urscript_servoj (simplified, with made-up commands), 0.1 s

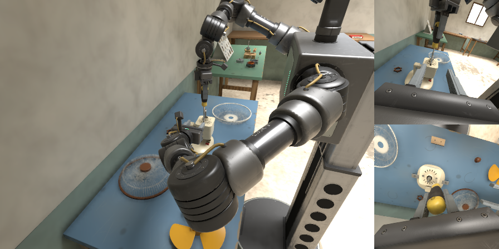R joints 117 5 -105 106 -71 23 164, 456 -32 326, 0 0 -100, -45 89 0, 33. L joints 76 60 -107 116 -1 31 -119, 439 140 272, 0 -98 -18, -100 0 0, 50. Torso joints 751. Base. Camera 206 800 728, 32 -78 -55, -93 -36 -3
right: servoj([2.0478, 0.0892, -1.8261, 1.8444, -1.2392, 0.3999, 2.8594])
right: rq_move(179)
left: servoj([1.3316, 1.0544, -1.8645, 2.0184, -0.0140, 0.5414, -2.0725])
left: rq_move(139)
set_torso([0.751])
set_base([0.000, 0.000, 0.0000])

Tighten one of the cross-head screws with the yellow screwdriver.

right: servoj([2.0399, 0.0933, -1.8262, 1.8442, -1.2366, 0.3934, 2.8806])
right: rq_move(209)
left: servoj([1.3317, 1.0539, -1.8642, 2.0169, -0.0141, 0.5426, -2.0712])
set_base([0.000, 0.000, -0.0001])
